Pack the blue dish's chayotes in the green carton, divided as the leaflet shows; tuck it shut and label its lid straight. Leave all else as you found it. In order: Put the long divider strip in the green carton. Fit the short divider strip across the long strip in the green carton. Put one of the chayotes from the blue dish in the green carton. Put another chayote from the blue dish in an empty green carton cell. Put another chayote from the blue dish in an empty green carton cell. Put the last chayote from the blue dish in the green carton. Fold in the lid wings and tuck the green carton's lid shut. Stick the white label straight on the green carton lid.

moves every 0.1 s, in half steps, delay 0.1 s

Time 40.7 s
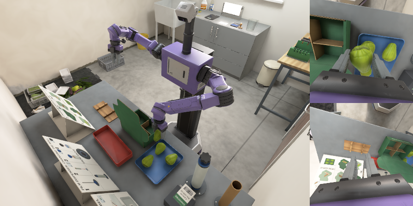C545 R428678534492597479593500462025e450661619 L502737423500600499568500427059e581654419

L402506644502454500500e372474553
L396508641502458500500e367482564
L393510639500462502500e369492574
L395514635500466502500e374500581
L407518621500472502500e391510577
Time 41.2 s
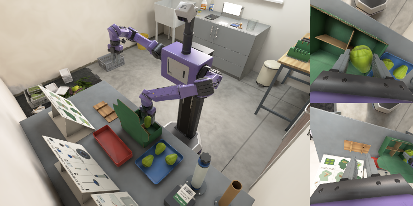C545 R427678534492598479593500462025e450661619 L484738451501600500587499450059e557649429

L425522601500480502500e412516566
L452520567500486502500
L475512538
hold
hold
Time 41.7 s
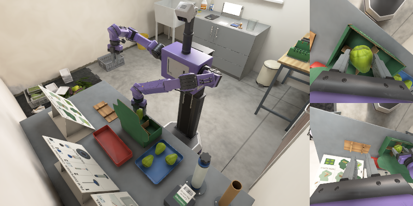C545 R427679534492597479593500462025e450661619 L470741469501600499593499463059e541651441

hold
hold
L500522500
L500544500
L502560500
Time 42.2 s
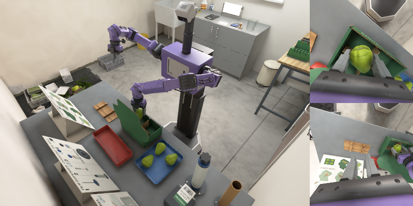C545 R427678534492597479593500462025e450661619 L470742469500600500593500464059e540651441

L502564500
L502564500e486538498
L500562500
L500560500
L500554500
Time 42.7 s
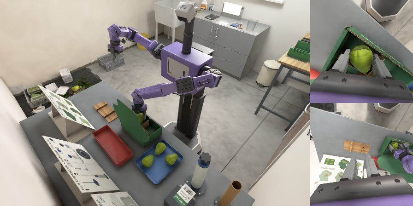C545 R427679534492597479593500462025e450661619 L470754469500600500593500464059e537657442

L502544500
L502534500
L500520500
hold
hold
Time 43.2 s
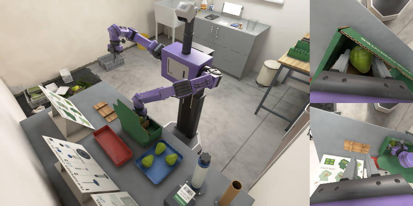C545 R427678534492597479593500462025e450661619 L470763469500600500593500464059e535662442

hold
hold
L502500500500500500510
L502500500500500500509
hold
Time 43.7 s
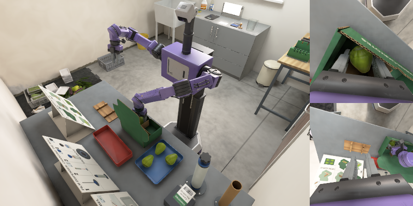C545 R427678534492597479593500462025e450661619 L470763469500600500593500464070e535662443

hold
L500484500
L500454500e511478494
L500424500e521460491
L501402496500502500500e529448490
